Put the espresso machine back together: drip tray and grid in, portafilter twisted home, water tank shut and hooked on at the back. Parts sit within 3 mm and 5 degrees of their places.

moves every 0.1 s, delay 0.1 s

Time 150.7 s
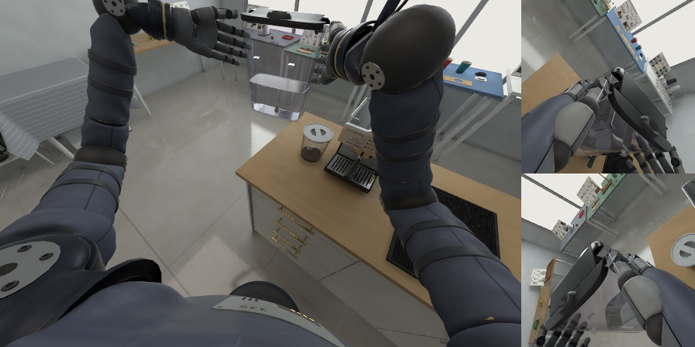C553 R516528351424507564561541568030t556604575i527643598m505654601r483643599l460621588e578583295 L490528365594508468474460412030t555396575i527357597m504346601r483357599l461379588e407577316 E514552

Lr501502502
Li501510510
Ri503490509 Li501510510 B501500499
Rr501497503 Lr500501501 B502500497
Ri503491509 Li501510510 B503500494
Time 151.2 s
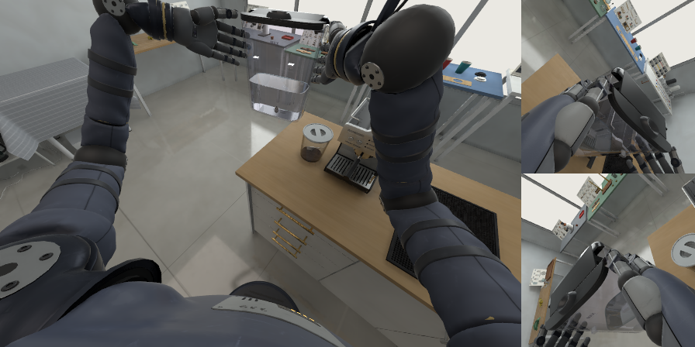C553 R516528351424507564561541568030t556604575i527642598m504654601r482643599l461621588e578583295 L490528365594508468474460412030t555396575i527357597m504346601r483357599l461379588e407577316 E514552

R487497500 Lm504522518 B504500492
Lr501501501 B505500490
Rm502479518r501497503 Li501510510 B506500488
Ri503491509 Lm504522519r501500501 B507500487
Lm504523519 B507500486
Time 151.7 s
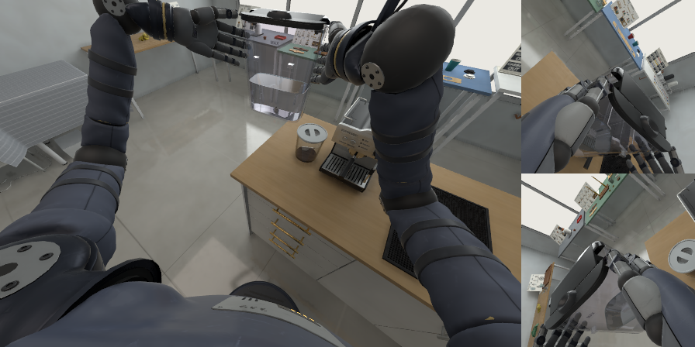C553 R516528351423507564561541568030t556604575i527643597m504654601r482644598l461621588e577583295 L490528365594508468473460412030t555396575i527357597m504346601r482356598l461379588e407577315 E514552

Rr501497504 Lr501501501 B508500485
Lm504523520r501504503 B509500483
Rm502478519r501498503 Lr500503503l500501500 B509500483
Lr500500499 B509500483
Rm503478519r501498502 Li502510509m505523520 B509500483
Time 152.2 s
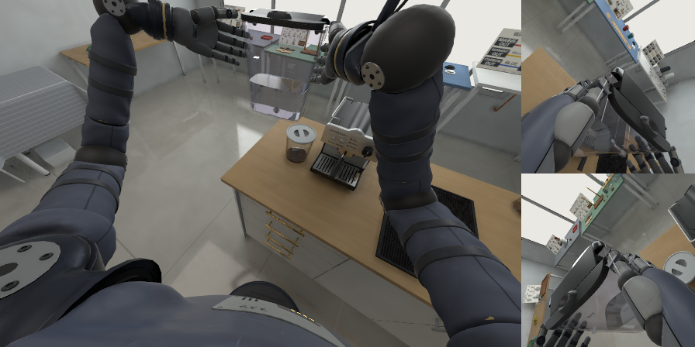C553 R516528351423507564561541568030t556604575i526643597m504654601r482644598l461621588e577583295 L490528365594508468473460412030t555396575i526357597m504346601r483356599l461380589e407577315 E514552

Rr501499502 Lm505524520l499496495 B509500483
Lr500501501 B508500484
Ri503491509m503477520r501499501 Lr500499500 B508500485
Rr502497504 Li502510510m505525521 B507500487
Rr502497503 B506500488
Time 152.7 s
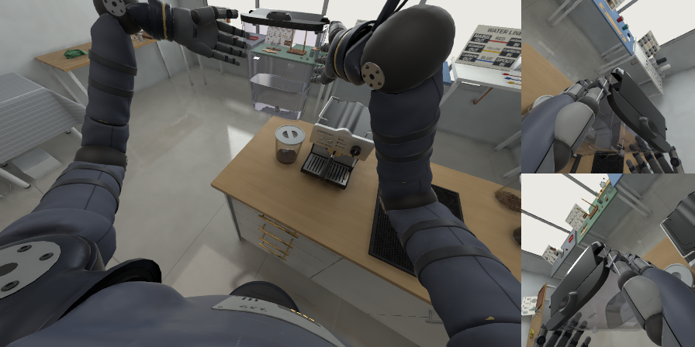C553 R516528351423507564561541568031t556604575i526643597m504654601r482645598l461621588e577583295 L490528365594508468473460412030t555396575i526357597m504346601r483355597l461380589e407577315 E514552

Rr501497502 B506500489
Ri503491508m502476520r501497503 B505500491
Rm502476521r501498501 Lm505526521 B504500493
Rr501498502 B502500495
Ri504490509m503475521r501499501 Lm505526522
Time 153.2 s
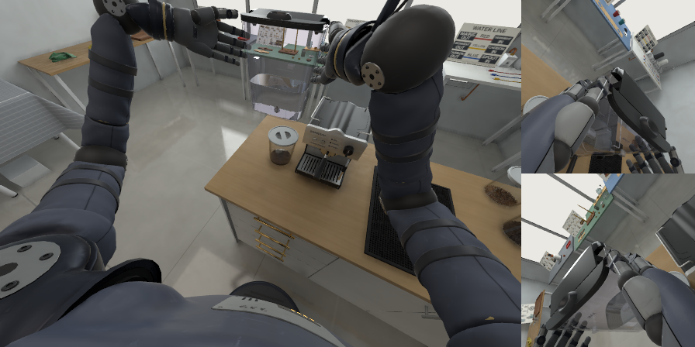C553 R516528351423507564561541568030t556604575i526643597m504654601r483644598l461621588e578583295 L490528365594508468473460413030t555396575i527357597m504346601r483355597l461380588e407577316 E514552

Ri504491509m503475521r501499502 B501500499
Li502509509m505526522 B502500498
B502500496
Ri503490510 Lm505526521 B503500494
Rr500498502 B505500491
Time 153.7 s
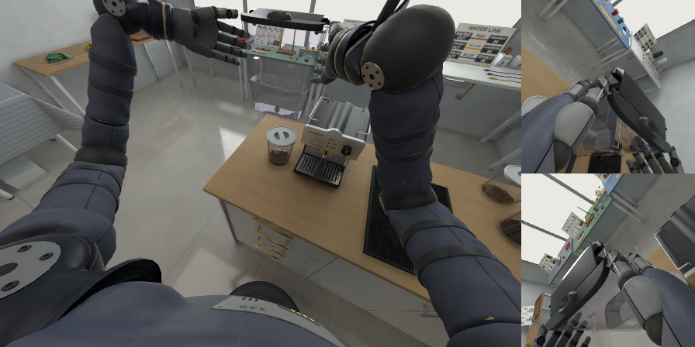C553 R516528351423507564561541568030t556604575i527643597m504654601r483645598l461621588e578583295 L490528365594508468473460412030t555396575i527357597m504346601r483355597l461379588e407577316 E514552

Rm502474521 B506500489
Ri504491509 Lm505527521 B506500487
Rm502474521 B507500486
Rr500499501 B508500485
B509500484
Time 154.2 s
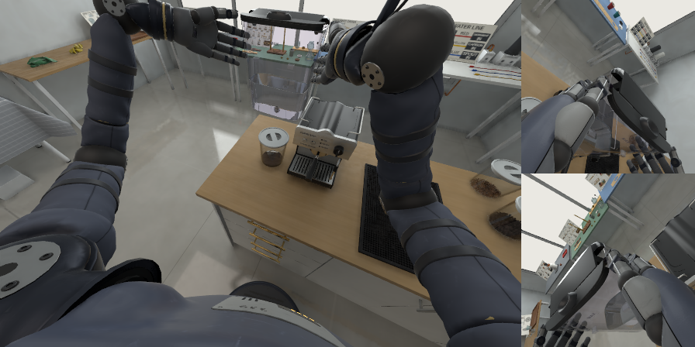C553 R516528351424507564561541568030t556604575i527643598m504654601r483644598l461621588e577583295 L490528365594508468474460412030t555396575i527357597m504346601r483355597l461379588e407577315 E514552

Ri504492508 Lm505527522 B509500484
Li502508509 B509500483
Rm503474521r500500501 B509500483
Lm505528522 B509500483
Rr500499500 Li502510510 B508500485
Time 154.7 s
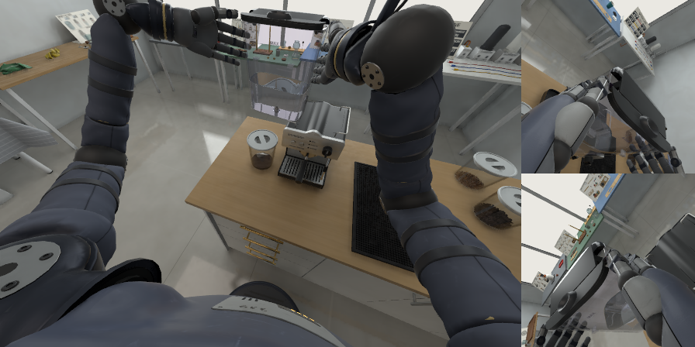C553 R516528351424507564561541568030t556604575i527643597m504654601r482645598l461621588e577583295 L490528365594508468473460412031t555396575i527356597m504346601r483355597l461379588e407577315 E514552

Ri504492508r500497503 Li502511511 B507500486
Rr500496504 Lm505529522 B507500487
Ri504493507r500501498 Li502510509m505529522 B507500488
Li501510509 B506500490
Rm503474520r500501497l499502497 Li501509508 B504500492
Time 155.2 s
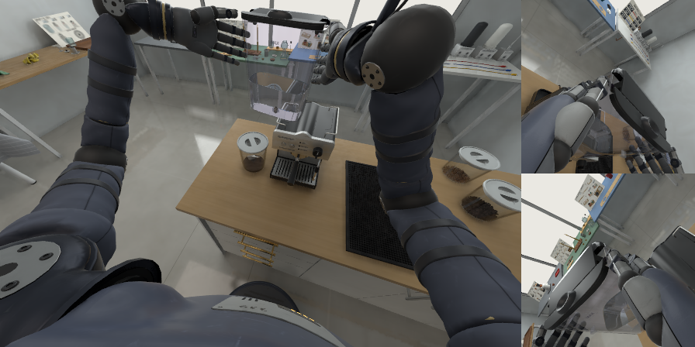C553 R516528351424508564561541568030t556604575i527643598m504653602r482644599l461621587e578583295 L490528365594508468474460412029t555396575i527358599m505347602r483355597l460379588e407577316 E514552

Rr500501497 Li501507506m504528521l500501500 B503500494
Rr500501497 B502500496
Rr500501497 Lm504527521l500501500
Rr500501496 Li501506506l499496495 B501500497
Ri504494506r500501495 B503500494
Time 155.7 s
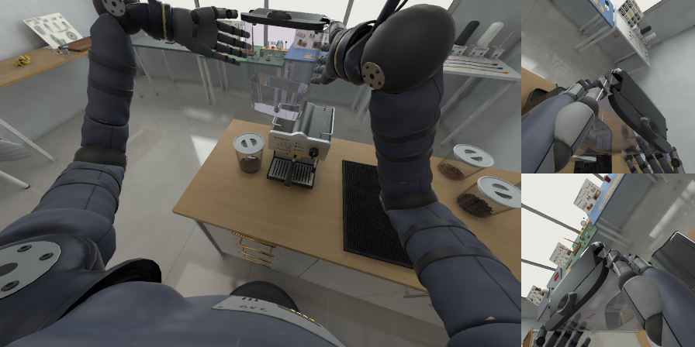C553 R516528351424507564561541568030t556604575i527643598m504654601r483644598l460621588e578583295 L490528365594508468474460412029t555396575i527358598m504347602r483355597l461382591e407577316 E514552

Rr500501495 B506500490
Rr500500501 Lm505527521 B507500487
Rm503473522r500499503 B507500485
Rr500498504 Lm505526521 B507500486
Rr500500501 B506500488
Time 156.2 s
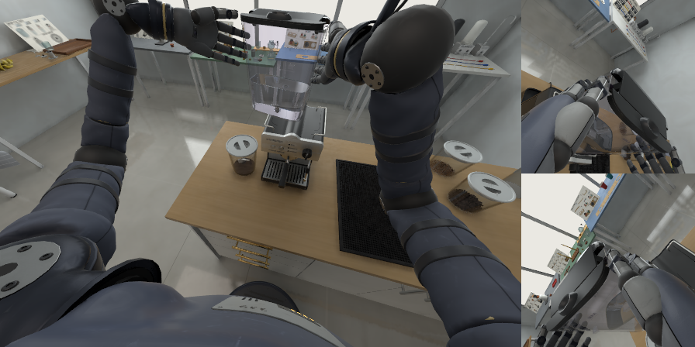C553 R516528351424507564561541568031t556604575i527644597m505654600r483645596l460621588e577583294 L490529365594508468474459413029t555396575i526358597m504347602r483355597l461380588e407577315 E514552

Ri503493507m502472523r500501500 Li502506507 B504500492
Rr500499502
Rr500499502
Rr500499501
Rr500499501
